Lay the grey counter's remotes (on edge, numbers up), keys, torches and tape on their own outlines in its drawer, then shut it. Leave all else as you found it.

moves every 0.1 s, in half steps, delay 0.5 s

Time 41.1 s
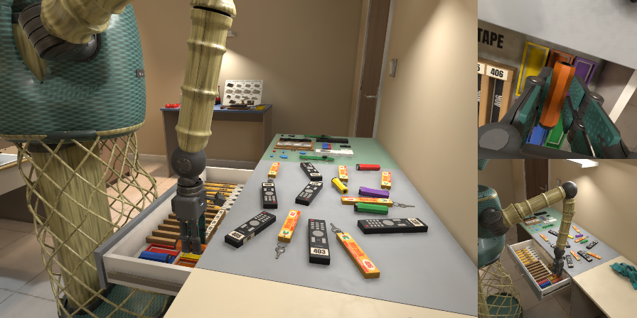C518 R468613413499600500474499404024e486435414

hold
R501502502
R501506504
R501508504
R501508504
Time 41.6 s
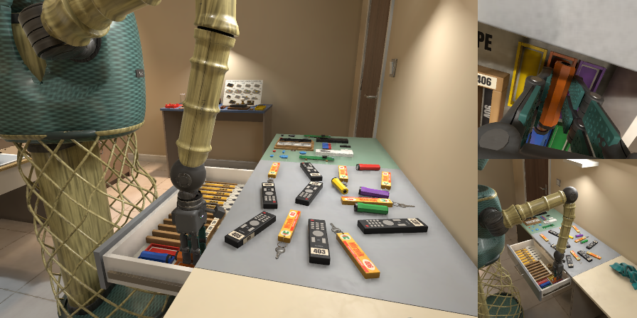C518 R467620413500600500473500404024e489444414

R499508504
R498510501
R500510500
R500508500
R500508502
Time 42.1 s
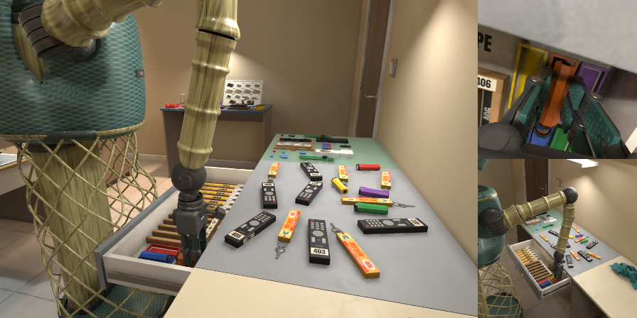C518 R468621413500600500473500404024e490445414

R500508502
hold
R500500500
hold
hold
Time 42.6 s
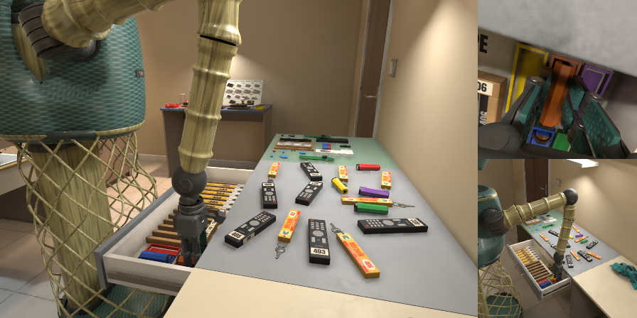C518 R468624413500600500474500404024e491448414

hold
hold
hold
R500500500500500500510
R500500500500500500504
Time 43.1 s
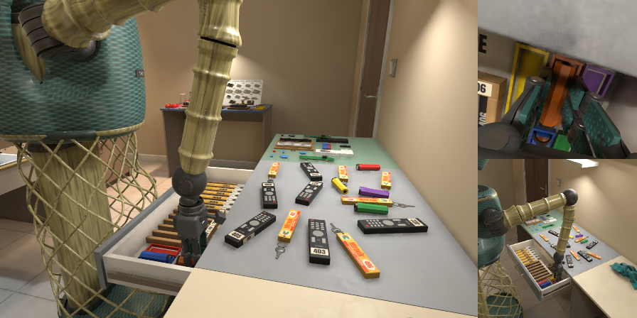C518 R468624414500600500473500404024e491449415

hold
R500484500
R500462500
R500432502
R498408501
R500390502
R500380500500498500500
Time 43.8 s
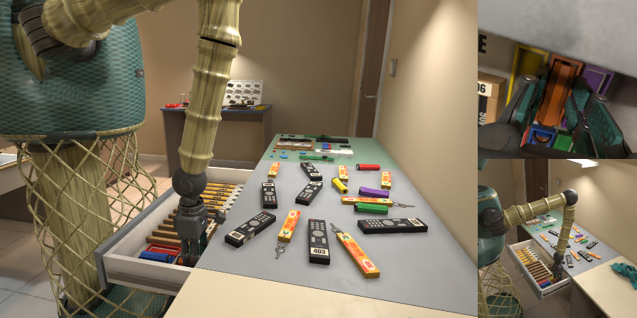C518 R468624413500600500473500404034e491449414

R520388511500490500500
R547406528500478500500
R576440545500466502500
R598474554500456502500
R609494561500452500500
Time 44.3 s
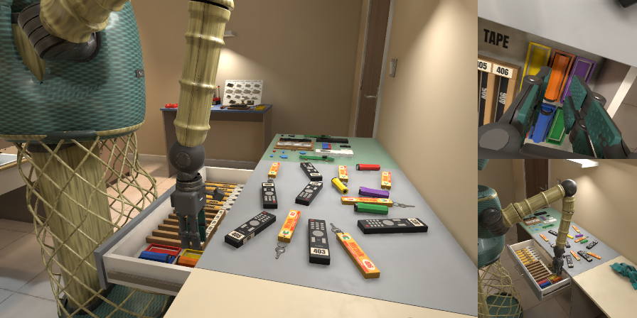C518 R468605413500600500474500404028e484428415

R611500562500452500500
R607500561500452500500
R607498561500450498500
R607500561500450498500
R607500561500452500500
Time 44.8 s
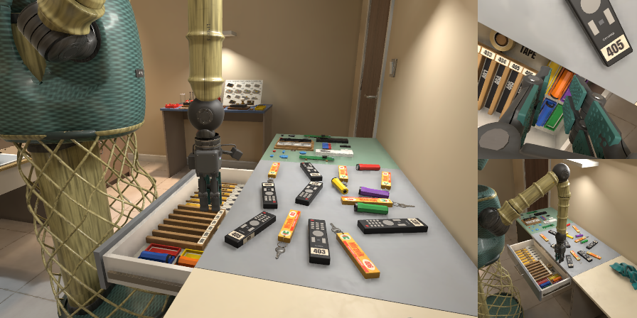C518 R482584422500600500498500400028e477407426

R607500561502452500500
R607500561502452499500
R607498559501452496500
R607498561500452498500e523552489
R606500563500452498500e524558487
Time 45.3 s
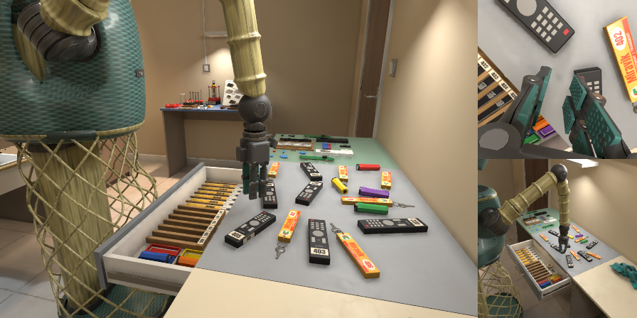C518 R512584438500600499543500410028e482410434

R607500559500452498500
R607500559500450498500
R607500561500450498500
R603500560500452498500
R598500556500456498500
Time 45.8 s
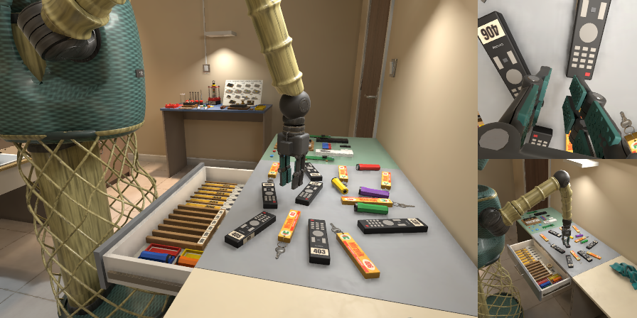C518 R541584455499600500579500438028e487422432

R581502546500464498500
R560502535500474498500
R532500520500484498500
R510498509
R501500502
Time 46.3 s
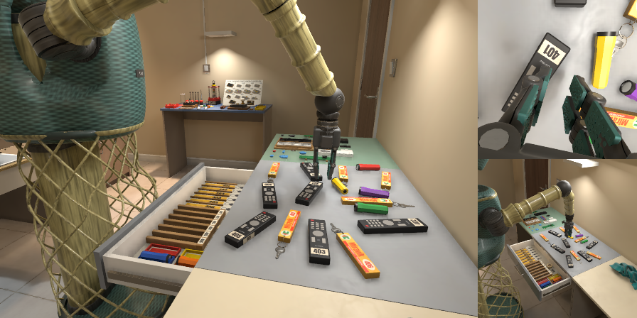C518 R570584471499600500598501480028e495441434

R500500500500500498500
R500502502500500498509
R501510496500498500500
R503526488500494500500
R506540485500494500500
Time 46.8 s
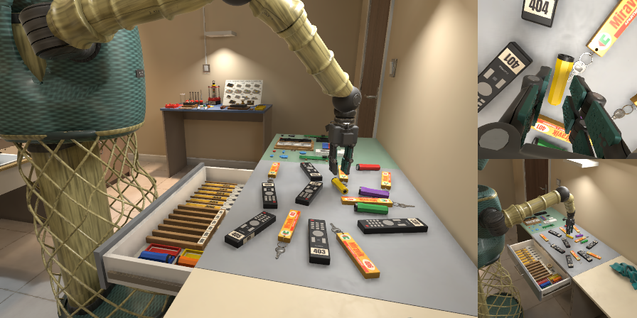C518 R584584479499600500600501502028e499451439

R505544487500496498500
R502540492500496498500
R501532496
R500522500500500500500
hold
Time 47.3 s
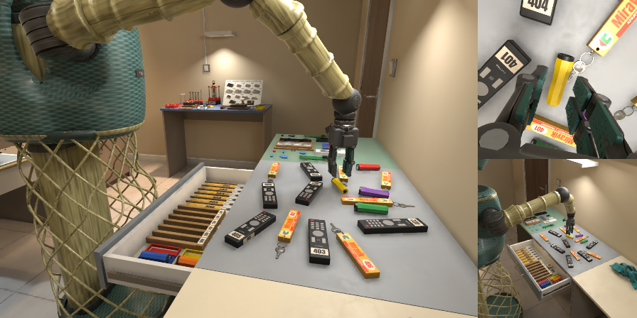C518 R584586478500600500600500504037e499454439

hold
hold
hold
hold
R500500500500500500480
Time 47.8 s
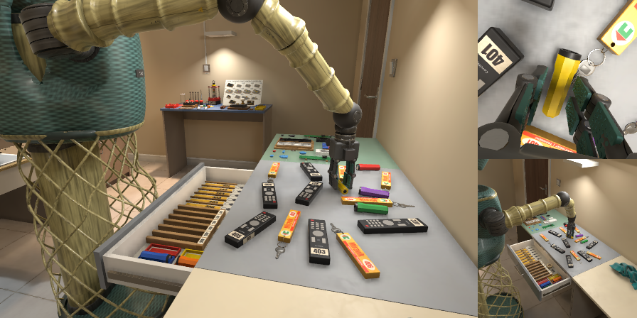C518 R585596476500600500600500506037e500462439

hold
hold
hold
R500494500
R500472500e496482491
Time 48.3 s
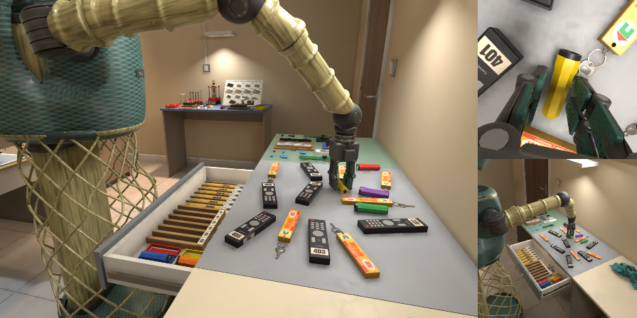C518 R585597476500600500600500506037e500462439

R492450498500504500500e490458483
R463444485500518500500e483430475
R429456471500532500500e474412469
R403474458500542502500
R388492453501550502500
R382500451501554502500
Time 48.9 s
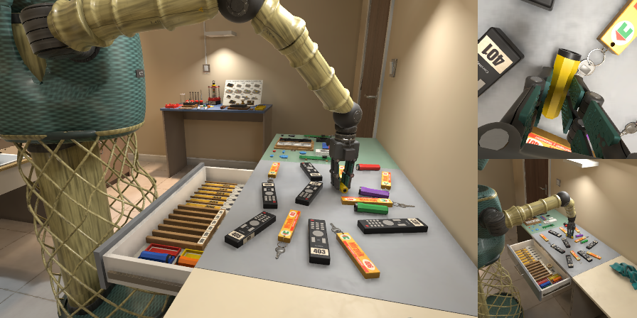C518 R585593476501600500600499506024e499457437

R382500451501554502500
R382500451500554502500
R383500449500554502500
R383500449500554502500
R383500449499554504500
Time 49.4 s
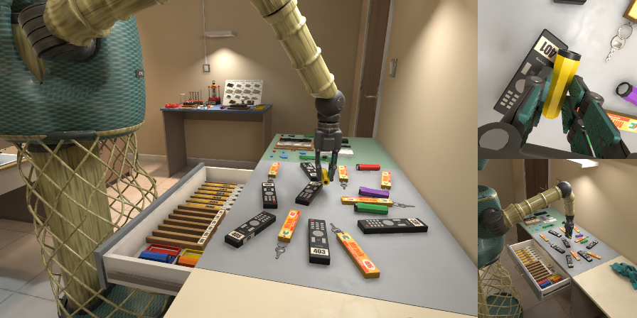C518 R566585467501600500597499476024e493438432

R382500451500552502500
R383500449500552502500
R383500449501554502500
R385500450501554502500
R383502449500554502500
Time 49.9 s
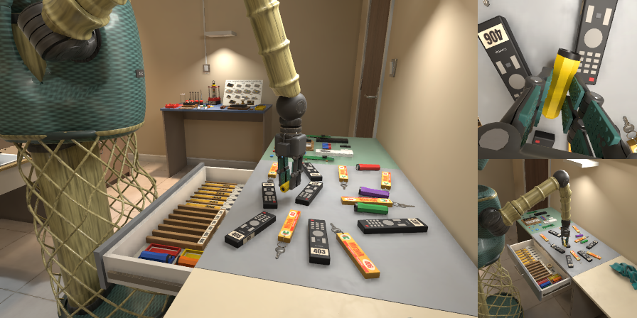C518 R534585454502600500573499431024e486419434

R384500452500552502500
R386500452500552502500
R388506453500552502500
R400528455500546502500
R420554464500536502500
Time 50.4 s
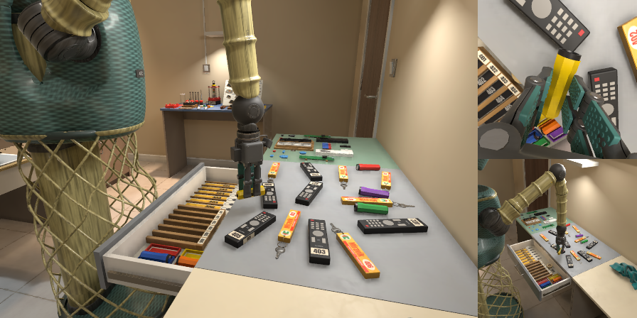C518 R502585440501600501531500405024e482409438

R455582481500520500500e544592480
R487598495e554608499
R502602500e550610504
R504594501498500500500e539602501
R500574500e527580500
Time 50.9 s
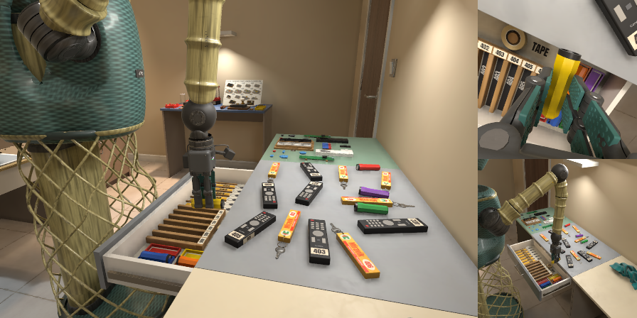C518 R472588427501600501483501401024e480410429

R500550500500500500500e516554500
R500524502
hold
hold
hold
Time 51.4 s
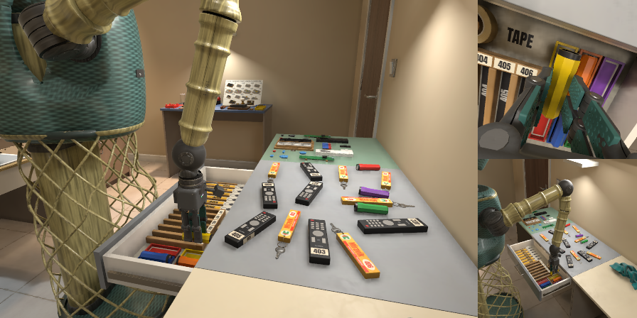C518 R467613424500600500474500403024e492438426

hold
R500504500
R502508500
R500510500
R500510500
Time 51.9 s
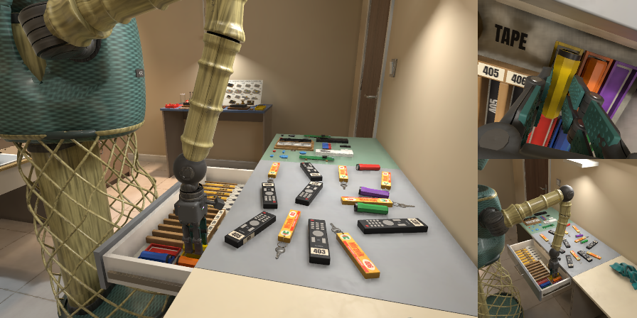C518 R467620424500600500474500403024e494445426

R502510500
R502510500
R500510500
R498508501
R498504501
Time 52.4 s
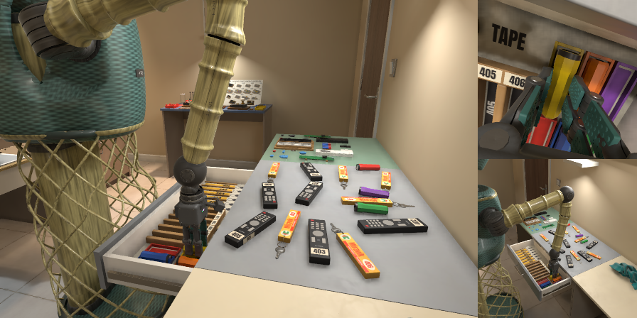C518 R467622424500600500474500403024e494447426

hold
hold
R500502502500500500510
R500502502500500500504
hold
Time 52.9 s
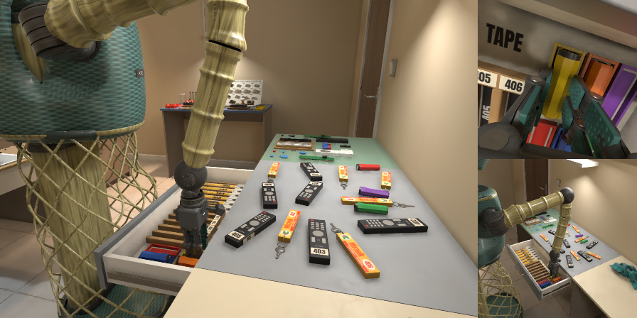C518 R467624424500600500474500403024e495450426

hold
R500496500
R500474500
R500446500
R504414501
R510392502
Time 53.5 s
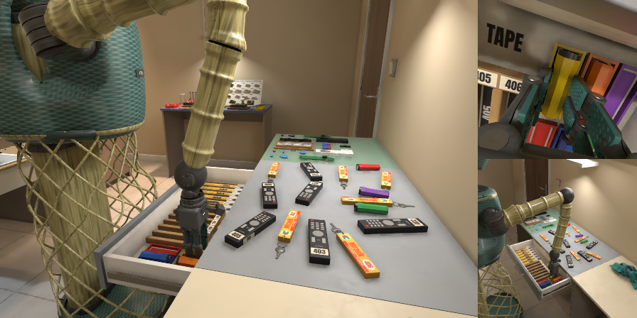C518 R467624424500600500474500403027e495450426

R514380501
R524382502
R555400503
R587426506
R613460509
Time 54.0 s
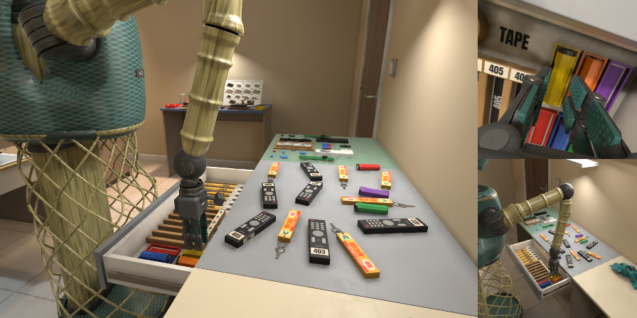C518 R468610424501600500474500403028e490431426

R625488509
R627500510
R627500510
R625500511
R627498512
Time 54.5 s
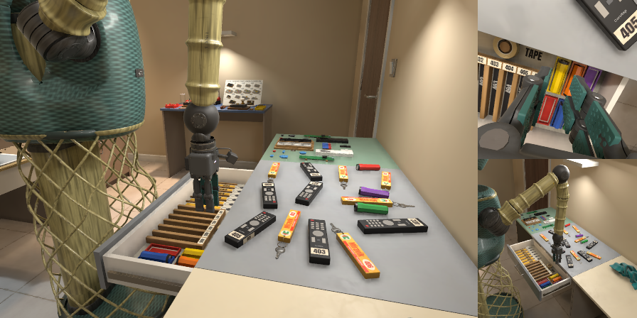C518 R479586425501600500474500403028e478408428

R627500510
R627500510
R627500510e526546504
R627498510e526550504
R625500509e528556511
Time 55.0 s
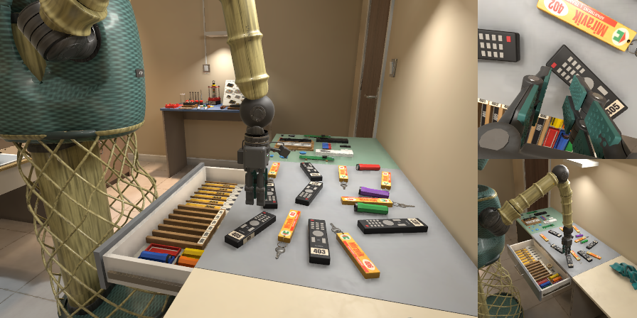C518 R513584428500600500474500403028e481411431

R625500511e530562513
R625500509e530568513
R625500509e531576516
R619500508e531582518
R611500510e527584517
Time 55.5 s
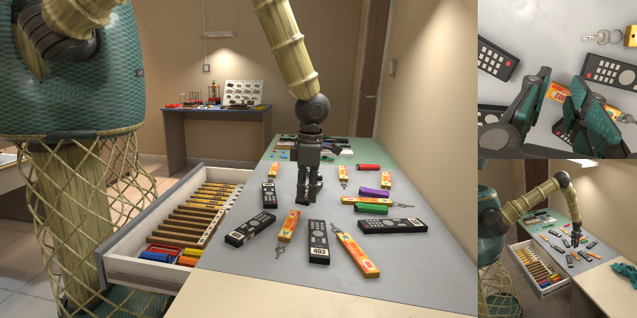C518 R548584431499600500474500403028e488423433

R584502508499502498500
R557502503
R526500502
hold
R500498500
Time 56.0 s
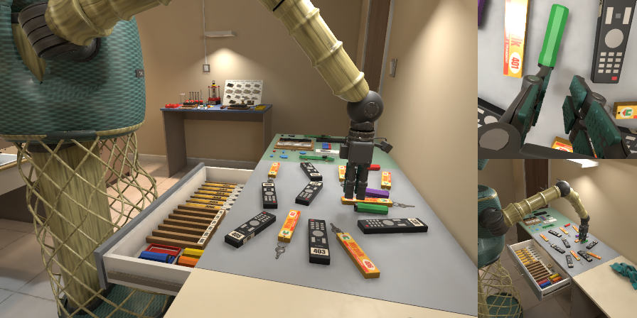C518 R582584434499600500474500403028e496442437

hold
R500504500500498500509
R500520502
R501536502500498500500
R501542502
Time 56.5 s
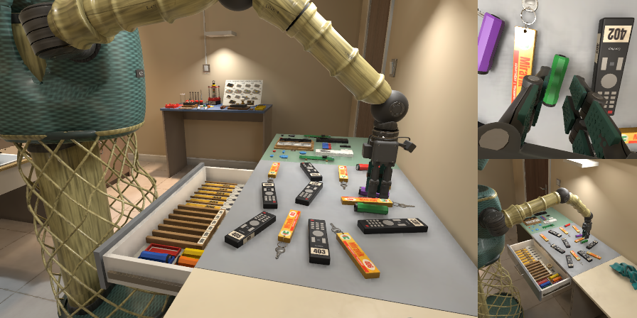C518 R595584435500600500473500404028e499454440

R501542502500498500500
R500534502
R498526500
R500514500
hold
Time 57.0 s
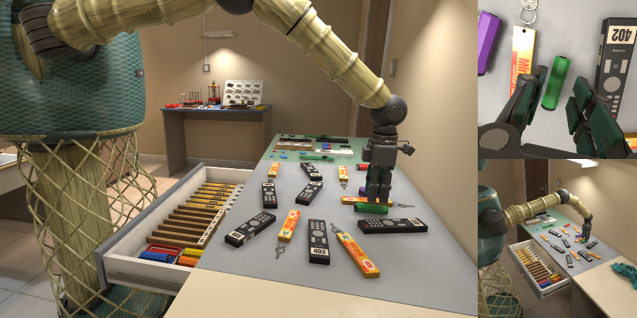C518 R596588435500600500475500403037e500458440

hold
R498498500500500500480
hold
hold
hold
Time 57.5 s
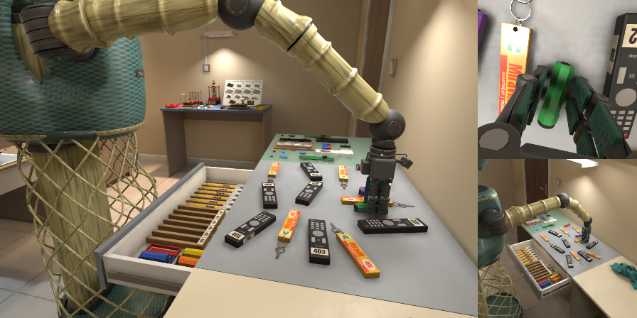C518 R596596435500600500475500403037e501465440

hold
R500484500
R500462500
R480446497
R448446494
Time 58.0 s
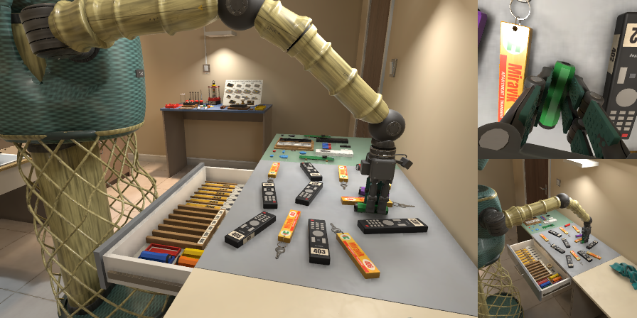C518 R596596435500600500475500403024e501465440

R415460486
R394482481
R382496478
R379500479
R379500479
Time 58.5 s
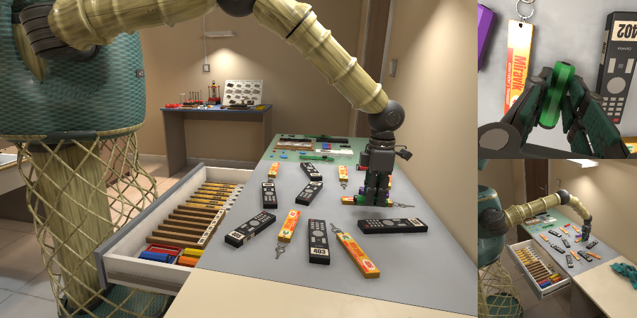C518 R593589434500600500475500403024e500458439

R378500479
R378500479
R380500477
R380500477
R380500477
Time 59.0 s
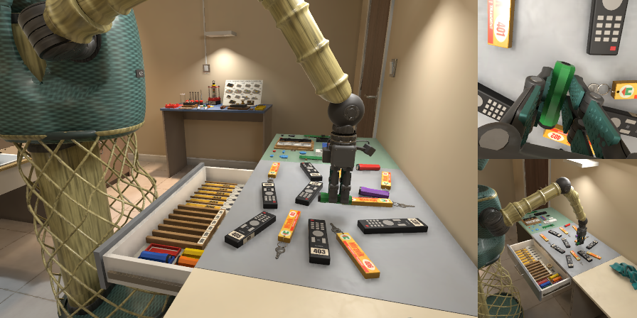C518 R560585428501600500475500403024e490429432

R380500477500502502500
R379500479
R379500479
R380500477
R381500480
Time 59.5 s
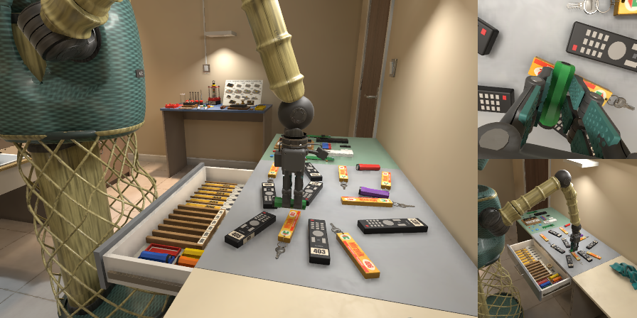C518 R530585423501600500475500403024e484418427

R379500479
R380500477
R382500478
R385508481
R386522485e506528475
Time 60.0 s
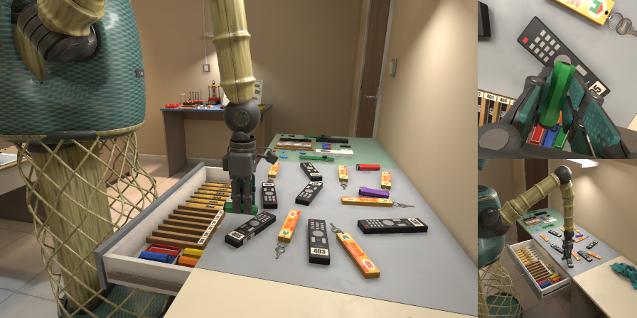C518 R498585417500600500474500403024e477410422

R401544491500502500500e524556477
R419564495
R428576499500500502500
R434580501
R440578502
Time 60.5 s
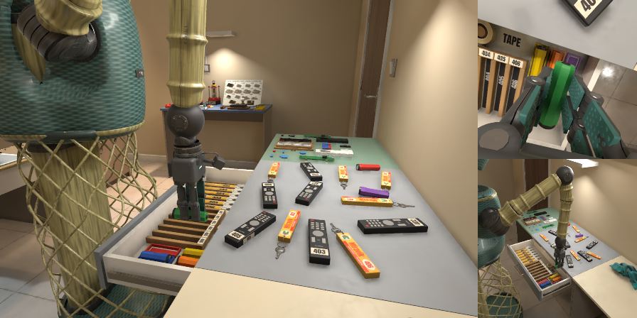C518 R462588411500600500474500403024e473410412

R444578501
R459568500
R479556501
R493534502
hold
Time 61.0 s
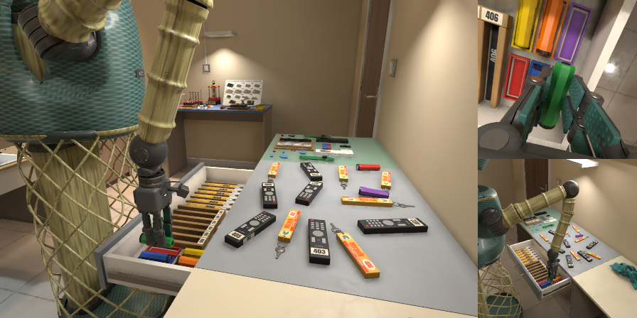C518 R444605410500600500474500403024e482431408

hold
R500498500
hold
R502502500
R501506502
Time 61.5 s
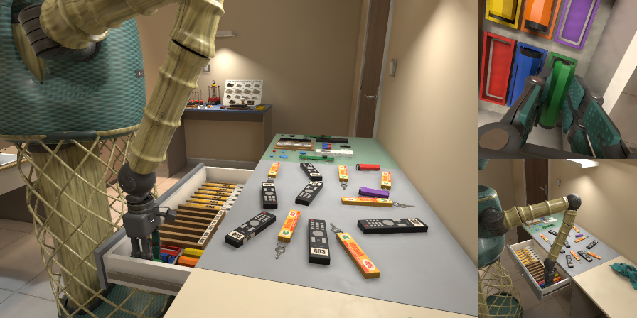C518 R437620410500600500474500403024e487453404

R499510504
R500510502
R500510502
R500510500
R500510500
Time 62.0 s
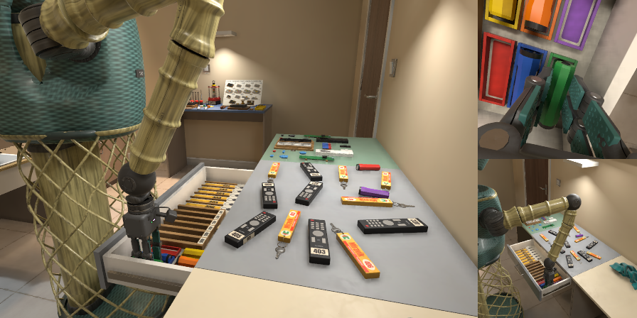C518 R437621410500600500474500403024e487453404

R500510502
R500508502
R500500500
hold
hold
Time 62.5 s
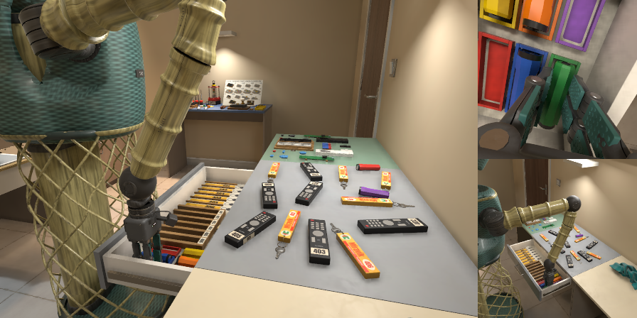C518 R437624410500600500474500403024e488457405

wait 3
R500500502500500500510
R500500502500500500504
hold
hold
R500498500
R500478500
R504454501
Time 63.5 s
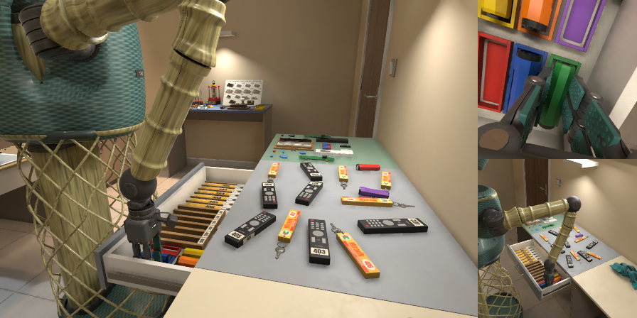C518 R437624410500600500474500403024e488458404

R527432508500502498500
R552418516
R571414523500504500500
R582414526500504502500
R588414527
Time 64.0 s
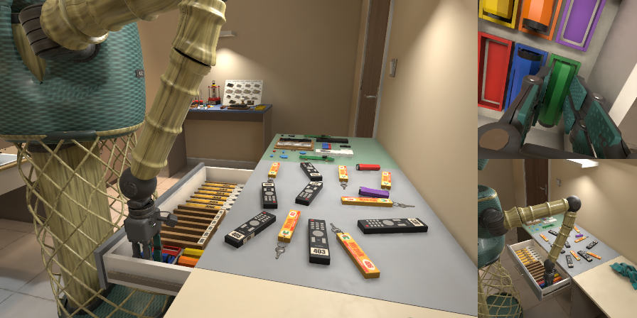C518 R437623410500600500474500403028e487456404

R589416525500504500500
R596428527
R606444531500504500500
R613466533500504500500
R617486534500504500500
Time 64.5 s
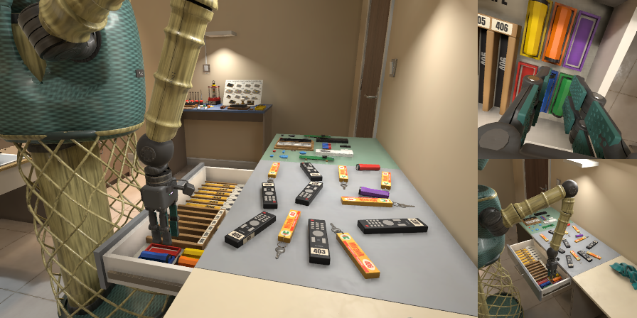C518 R452601415500600500471500404028e483428412

R619498535
R619500535500502498500
R619498535500504498500
R619498537500504498500
R619500537500504498500
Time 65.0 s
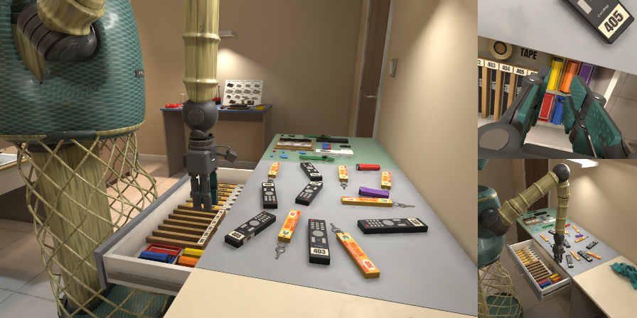C518 R479584423500600500468500405028e476407426

R621500535500504498500
R620500533
R619498535500502498500
R617498534500504500500e525542523
R619498537500504498500e527546523
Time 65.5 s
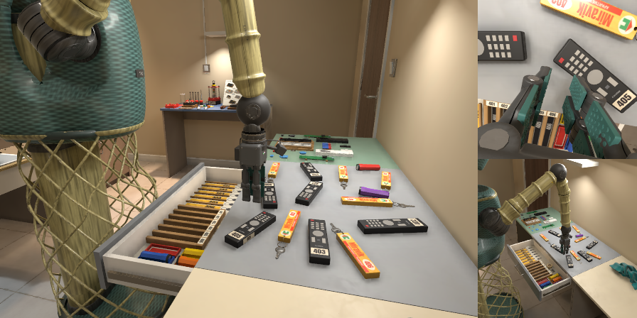C518 R511584432500600500465500406028e482410436

R619500535500504498500
R619500535500504498500
R619500535
R619500535500504498500
R617500534
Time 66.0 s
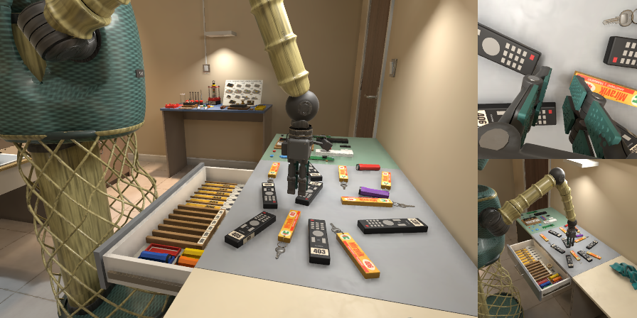C518 R544583442500600500462500408028e489419445

R617500534499504498500
R614500531499504498500
R608500530
R585502522500502498500
R558502516
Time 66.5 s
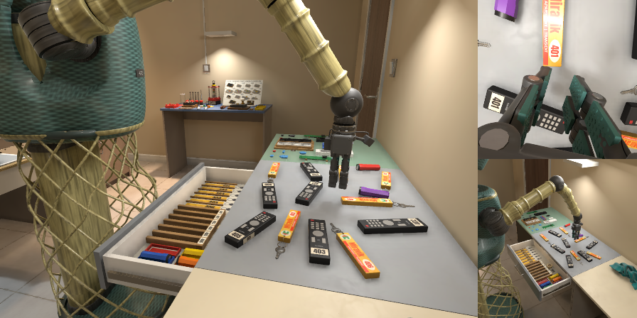C518 R577583452499600500459500409028e497436453

R531500507499502496500
hold
R500500498500500498500
hold
hold
